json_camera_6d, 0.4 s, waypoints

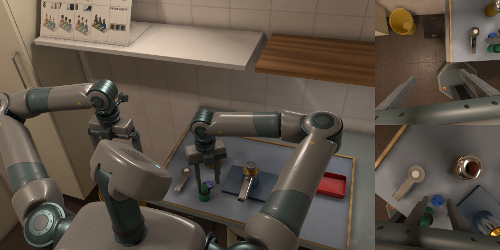R 72 199 1238, 9 78 62, 97 -20 11, 54. L -219 116 1156, 8 78 62, 95 12 -28, 128. Camera 965, -8 -78 -62
{"right": {"position": [0.072, 0.199, 1.238], "rotation": [-0.207, -0.593, 0.778, 0.974, -0.196, 0.110], "gripper": 0.054}, "left": {"position": [-0.219, 0.116, 1.156], "rotation": [0.290, -0.613, 0.735, 0.953, 0.120, -0.277], "gripper": 0.128}}

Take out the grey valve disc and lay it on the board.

{"right": {"position": [0.102, 0.128, 1.179], "rotation": [-0.208, -0.593, 0.778, 0.974, -0.197, 0.110], "gripper": 0.054}, "left": {"position": [-0.219, 0.116, 1.156], "rotation": [0.290, -0.614, 0.734, 0.953, 0.120, -0.277], "gripper": 0.128}}
